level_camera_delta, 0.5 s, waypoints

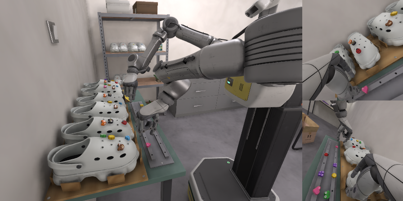R -110 322 792, -2 99 -11, -21 -11 -97, 17, tips 15 28 134, 17 74 136, 7 47 80, -11 44 71. L -21 353 507, -6 100 -3, 94 7 32, 15, tips 15 -29 135, 16 -73 136, 7 -47 80, -11 -43 71. Camera 430, 0 39 92, 100 1 0

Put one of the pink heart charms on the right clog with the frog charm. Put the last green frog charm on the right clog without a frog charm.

R527534511510465497501t500500501i500500500m500499500r500500500 L508530505503508496499t500501500i500500500m500501500r500500500
